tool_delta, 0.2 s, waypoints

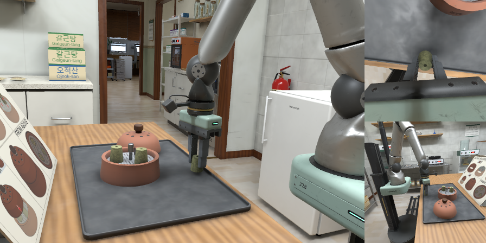R 50 261 720, 0 100 0, -58 0 81, 28. Camera 298, 1 22 98, 100 -5 0

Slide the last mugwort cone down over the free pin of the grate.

R509507481500500498497
